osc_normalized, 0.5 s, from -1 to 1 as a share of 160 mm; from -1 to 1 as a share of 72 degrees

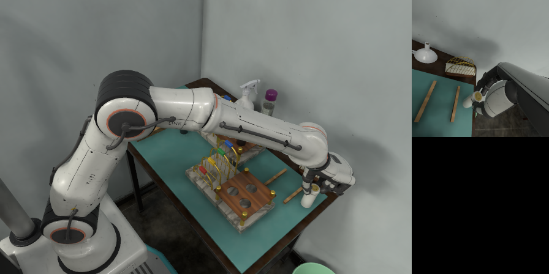R 674 -326 110, 2 1 -100, 92 -39 1, 28, tips 21 40 177, 34 90 178, 9 88 177, -15 61 79, -31 59 72. Base. Camera 44 -465 808, 51 52 -69, 75 -66 5

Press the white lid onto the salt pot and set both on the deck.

[-0.018, 0.005, -0.096, 0.000, 0.000, 0.000, 0.82, 0.010, 0.108, -0.049, -0.006, -0.061, -0.022, 0.001, -0.052, -0.019, 0.000, 0.000, 0.000, 0.002, 0.001, 0.006, 0.000, 0.000, 0.000]
